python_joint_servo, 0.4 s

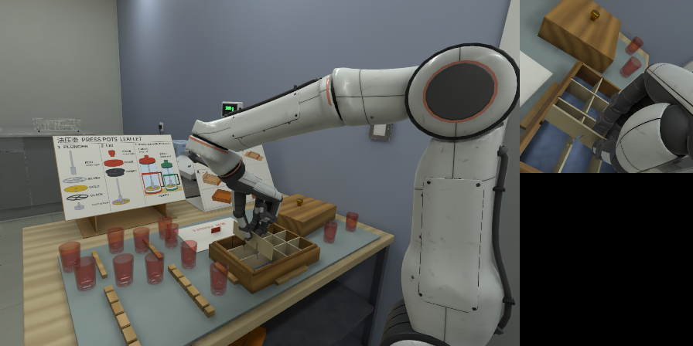R joints -14 -1 111 -69 102 83, 498 -40 958, 0 -4 -100, -4 -100 4, 0, tips 21 57 176, 33 76 178, 9 75 178, -15 61 80, -31 59 73. Torso joints 370. Base. Camera 4 405 1278, 71 -66 -23, -67 -74 6
arm.servo_j([-0.243, -0.015, 1.929, -1.211, 1.776, 1.455])
arm.gripper.move(0.000)
arm.move_thumb(0.021, 0.057, 0.176)
arm.move_index(0.033, 0.076, 0.178)
arm.move_middle(0.009, 0.075, 0.178)
arm.move_ring(-0.015, 0.061, 0.080)
arm.move_little(-0.031, 0.059, 0.073)
torso.move(0.370)
base.move(0.000, 0.000, 0.000)

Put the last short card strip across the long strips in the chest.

arm.servo_j([-0.250, -0.023, 1.946, -1.215, 1.750, 1.458])
arm.move_thumb(0.022, 0.074, 0.170)
arm.move_index(0.031, 0.068, 0.175)
arm.move_middle(0.008, 0.067, 0.173)
arm.move_ring(-0.015, 0.060, 0.080)
arm.move_little(-0.030, 0.059, 0.073)
